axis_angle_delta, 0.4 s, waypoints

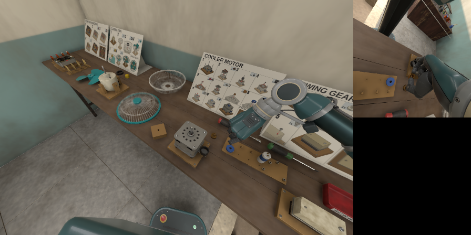R 421 -162 143, 25 2 -97, -69 71 -16, 7, tips 18 31 107, 18 61 108, 6 45 63, -10 43 56, -22 42 51. Base. Camera 128 12 560, 63 13 -76, 20 -98 0

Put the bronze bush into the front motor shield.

position: -0.1 9.0 3.0; rotation: 0.42 0.05 -0.90 13.1; gripper: 0.0; thumb: 0.0 0.3 -0.2; index: 0.1 -0.6 -0.3; middle: 0.0 -0.1 0.0; ring: 0.0 0.1 0.0; little: 0.0 0.0 0.0
base: 0.0 0.0 0.0
